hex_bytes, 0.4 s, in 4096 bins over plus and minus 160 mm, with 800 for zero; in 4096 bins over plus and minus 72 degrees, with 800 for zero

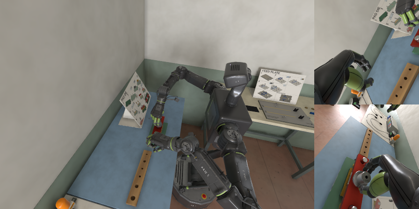R 56 767 691, 1 100 0, -39 0 -92, 38, tips 15 20 124, 24 73 125, 6 73 125, -10 40 66, -22 39 59. L 15 656 413, -44 90 -2, 69 32 -65, 24, tips 15 -27 124, 24 -66 125, 6 -67 125, -10 -41 66, -21 -39 60. Base. Camera 1758, 4 66 75, 100 -6 0

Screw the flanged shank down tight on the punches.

8028067FE8067FB3939B9800800800800800800800800800800800800800800800800800800800800800C01800800800800800800800800800800800800800800800800800800
